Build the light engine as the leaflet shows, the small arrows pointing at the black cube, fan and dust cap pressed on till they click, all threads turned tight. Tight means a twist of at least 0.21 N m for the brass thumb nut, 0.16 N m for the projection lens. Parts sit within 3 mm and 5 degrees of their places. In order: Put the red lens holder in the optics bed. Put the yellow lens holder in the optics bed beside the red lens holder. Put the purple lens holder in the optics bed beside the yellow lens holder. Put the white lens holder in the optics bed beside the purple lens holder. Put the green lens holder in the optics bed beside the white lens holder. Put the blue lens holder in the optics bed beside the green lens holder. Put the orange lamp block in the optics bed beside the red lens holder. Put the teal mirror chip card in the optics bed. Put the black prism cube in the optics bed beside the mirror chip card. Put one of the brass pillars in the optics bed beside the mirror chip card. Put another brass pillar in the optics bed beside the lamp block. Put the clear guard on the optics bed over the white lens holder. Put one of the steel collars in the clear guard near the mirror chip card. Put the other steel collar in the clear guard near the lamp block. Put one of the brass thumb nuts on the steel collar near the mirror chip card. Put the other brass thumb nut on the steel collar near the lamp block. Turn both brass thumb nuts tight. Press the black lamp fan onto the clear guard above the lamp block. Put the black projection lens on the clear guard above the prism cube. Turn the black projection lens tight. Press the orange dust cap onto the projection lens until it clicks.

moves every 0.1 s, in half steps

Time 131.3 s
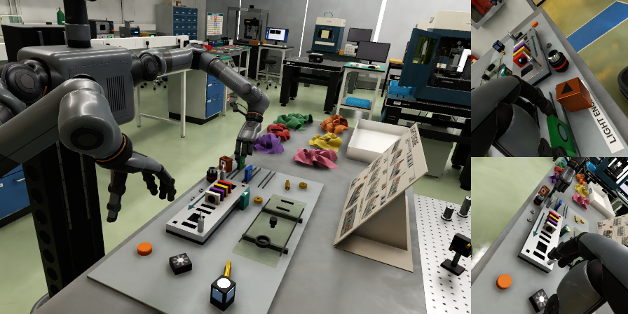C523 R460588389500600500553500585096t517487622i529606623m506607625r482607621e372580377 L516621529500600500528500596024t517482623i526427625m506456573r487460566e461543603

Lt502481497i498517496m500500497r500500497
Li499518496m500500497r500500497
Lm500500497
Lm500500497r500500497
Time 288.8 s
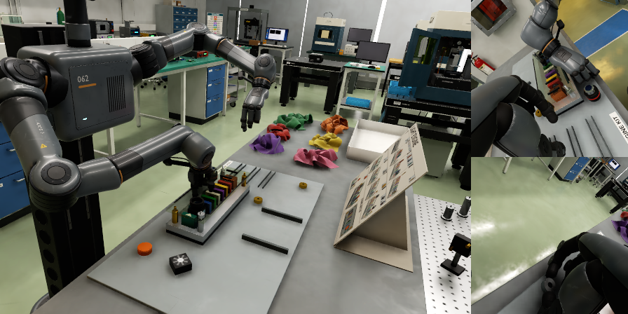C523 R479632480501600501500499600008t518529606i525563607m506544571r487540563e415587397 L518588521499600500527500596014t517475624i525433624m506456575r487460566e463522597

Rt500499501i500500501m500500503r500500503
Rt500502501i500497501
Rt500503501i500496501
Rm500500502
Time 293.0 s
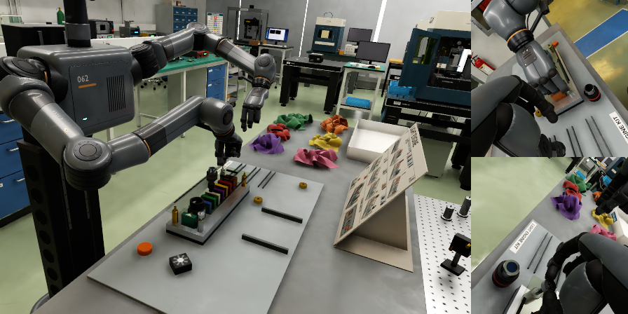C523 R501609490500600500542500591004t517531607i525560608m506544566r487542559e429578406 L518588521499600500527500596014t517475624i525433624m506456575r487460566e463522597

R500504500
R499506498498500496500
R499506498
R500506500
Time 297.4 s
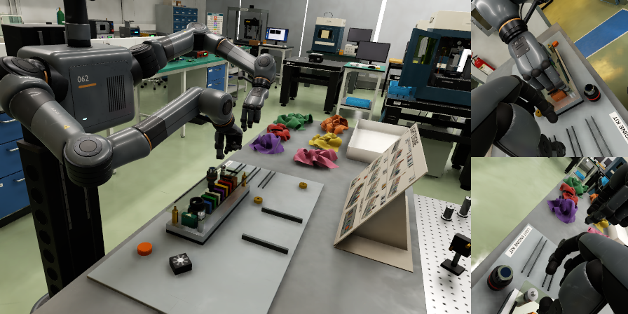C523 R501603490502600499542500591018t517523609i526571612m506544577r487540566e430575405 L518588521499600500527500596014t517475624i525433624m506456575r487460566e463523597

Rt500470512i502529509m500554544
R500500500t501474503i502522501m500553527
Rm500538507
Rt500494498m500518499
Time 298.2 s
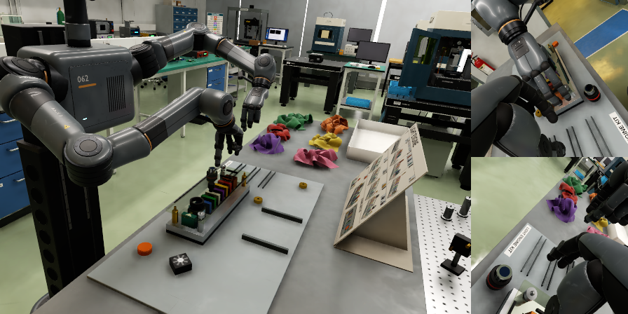C523 R502603489502600499544500590091t517493623i528600625m506603625r487540566e430575405 L518587521499600500527500596014t517475624i525433624m506456575r487460566e463522597

R548508465500524500500i499488500m500488500 L500486500
R561510456501532502500t500509499i499490499m500488500
R568510453503536501500t500510500i499488500m500488500 L500506500
R569510450502536499500t500510500i499488500m500488500 L500516500
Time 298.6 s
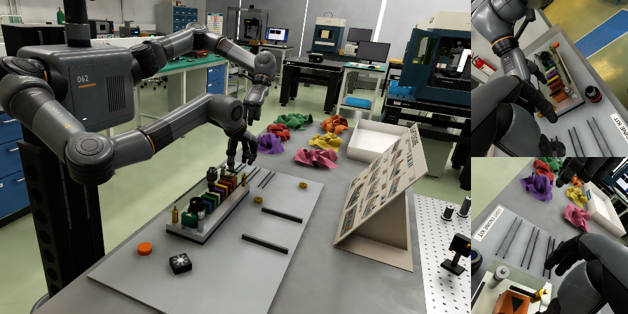C523 R514605480500600500562500578060t517508623i527584624m506587624r487540566e431575406 L518586521500600500527500596014t517475624i525433624m506456575r487460566e462522597

R565512452500534500500i499495500m500488500 L497514499
R563516455500532500500i500495500m500495500 L497506499
R547526468499524498500t500503500m500495500
R530538479499516498500t500503500
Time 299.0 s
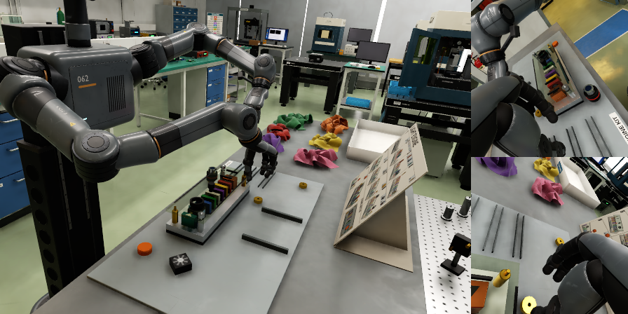C523 R526608472500600500577500564045t517515623i526577625m506577625r487540566e433574409 L518588521499600500527500596014t517475624i525433624m506456575r487460566e463523597

R513548489t500499500i500499500m500499500
R503552496t500504500i500497500m500498500r500500499
R500546500t500501500i500499500m500499500r500500501
R500534500t500503500i500499500r500500501
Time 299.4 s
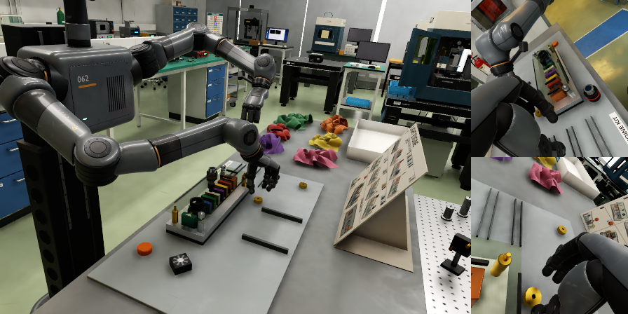C523 R529618470500600500580500560040t517518623i526573625m506575625r487540566e432578411 L518588521499600500527500596014t517475624i525433624m506456575r487460566e463523597

R500520500i500501500r500500501
Ri500501500
hold
hold
R498506501502502499500
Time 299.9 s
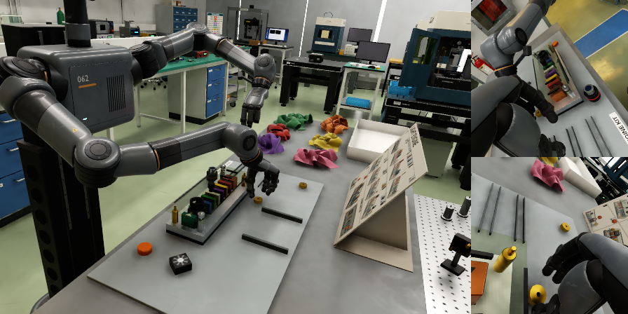C523 R529621470500600500580500560038t517519623i526574625m506574625r487540567e432579411 L518588521499600500527500596014t517475624i525433624m506456575r487460566e463523597

R498514501
R499522498
R500524500t500502500i500497500m500497500
R498522501t500503500i500498500m500498500
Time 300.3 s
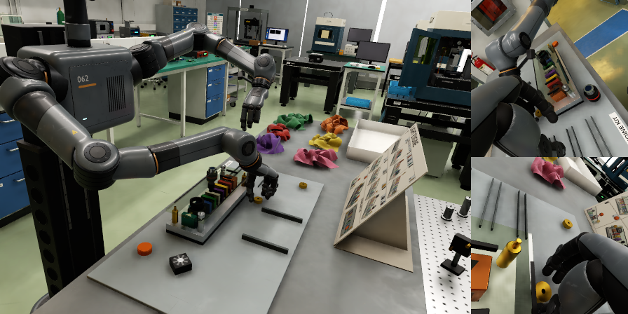C523 R529625470501600501581499559038t517520623i526574625m506574625r487540567e431581412 L518588521499600500527500596014t517475624i525433624m506456575r487460566e463523597

R498516501t500511498i500495499m500495499r500500498
R500508500t500501500i500499500m500499500r500500499
Rt500507499i500495499m500496499r500500499
Rt500496501i500501501m500501501r500500501
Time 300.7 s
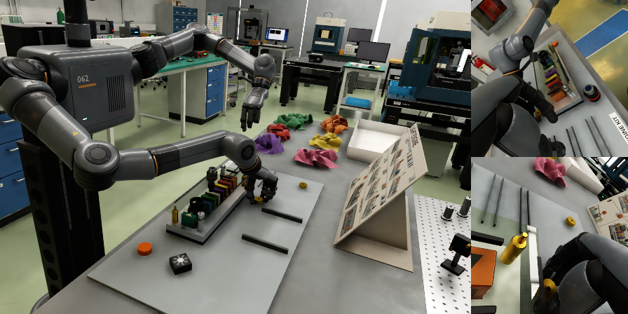C523 R529628470501600501581499559029t517525623i526570624m506570624r487540566e430582412 L518588521499600500527500596014t517475624i525433624m506456575r487460566e463523597

Rt500500501i500499501m500498501
Rt500502501i500497501m500496501
Ri499494500m500495500
Rt500505500i499493500m500494500
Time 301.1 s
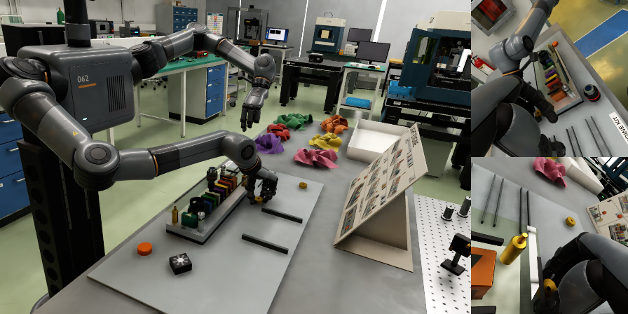C523 R529628470501600501581499559023t517526624i525567625m506566625r487540567e430582412 L518588521499600500527500596014t517475624i525433624m506456575r487460566e463523597

Rt500501500i499493500m500494500
Ri500498499m500497499
Rt501510497i500494498m500497498r500500499
Rt502521494i499492497m500494497r500500497
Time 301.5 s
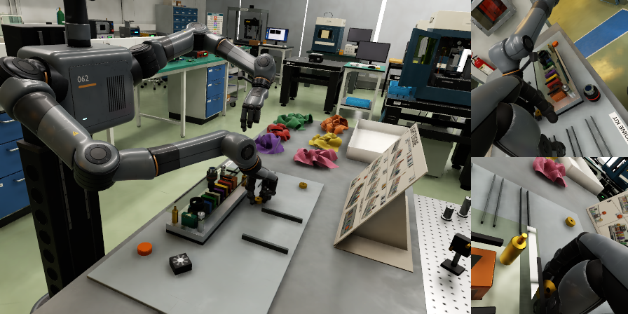C523 R529628470501600501581499559021t517526624i525564625m506563625r487540566e431582412 L518588521499600500527500596014t517475624i525433624m506456575r487460566e463523597

Rt502527491i499488496m500491496
Rt502524492i499487496m500490496r500500497
Rt502517495i499489497m500493497r500500497
Rr500500497
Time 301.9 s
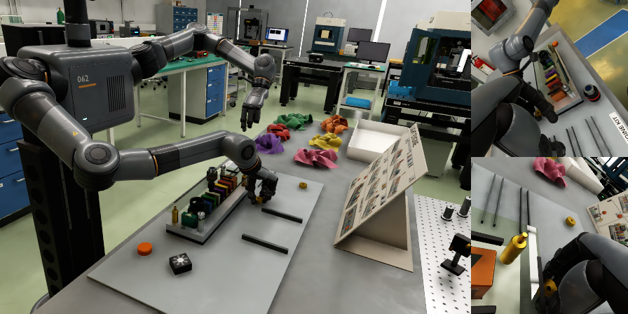C523 R529628470501600501581499559018t516529623i525565625m506563624r487540563e430582412 L518588521499600500527500596014t517475624i525433624m506456575r487460566e463523597

Rr500500497
Rr500500497
hold
R500498500r500501498
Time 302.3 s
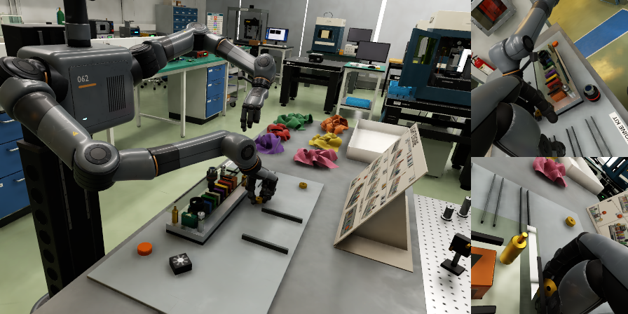C523 R529628470501600501581499559019t516529623i525565625m506563624r487540559e430582412 L518588521499600500527500596014t517475624i525433624m506456575r487460566e463523597

R499486498e503488492
R495470494
R484452481r500501499 L500500500
R471438465
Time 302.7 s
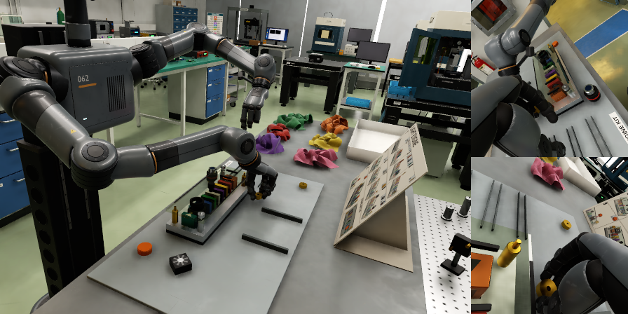C523 R528622468501600501581499559019t516529623i525565625m506563624r487541558e430579409 L518588521499600500527500596014t517475624i525433624m506456575r487460566e463522597

R458434447t503518495r500501499
R449438434t503520494i499487496m500491497r500501499
R443448426t503522493i499486496m500490496
R438460419t503523492i499485495
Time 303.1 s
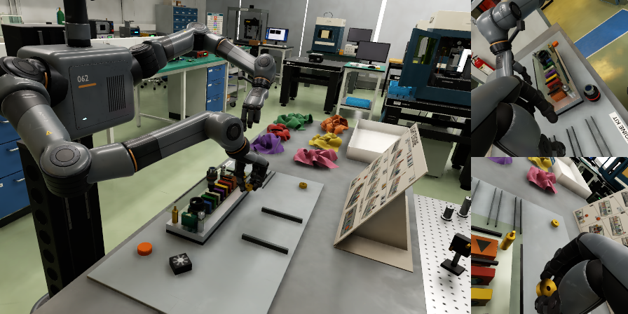C523 R518609455502600501581498559018t517529623i525565625m506563624r486543557e421577395 L518588521499600500527501596014t517475624i525433624m506456575r487460566e463523597

R433472415
R430482414i499486495
R430488412
R432490413
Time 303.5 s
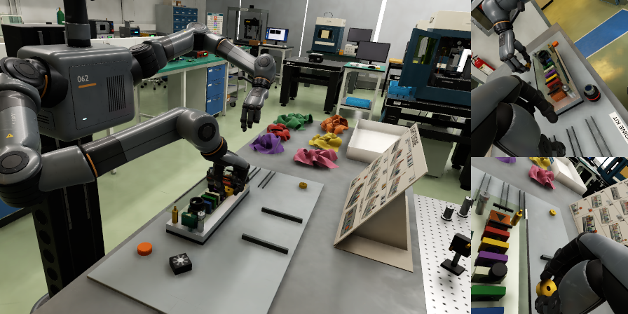C523 R503604437502600501581498559018t517529623i525564625m506563624r486543556e405576383 L518588521499600500527501596014t517475624i525433624m506456575r487460566e463523597

R433492415
R439496423
R453504441
R470508461
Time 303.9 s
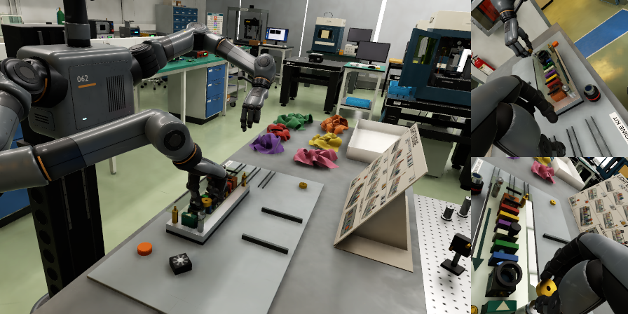C523 R492603422502600501581498559018t517529623i525565625m506563624r486543556e389573376 L518588521499600500527501596014t517475624i525433624m506456575r487460566e463523597

R487506482t503520494i499487496m500492497
R497502495t503516496i499489497m500494498
hold
R500500500498500501500t502517495m500494497
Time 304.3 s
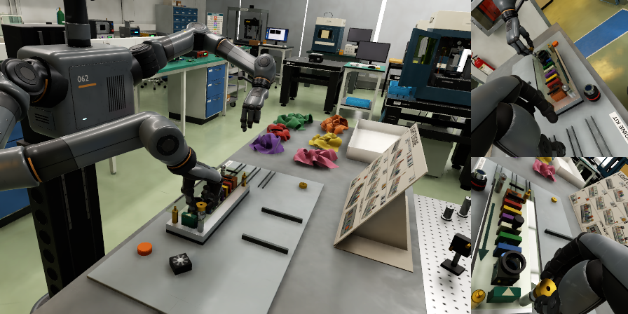C523 R489604419501600501581499559019t517528624i525565625m506563624r486543556e386573375 L518588521499600500527500596014t517475624i525433624m506456575r487460566e463523597

hold
hold
R500500500503500501500
hold
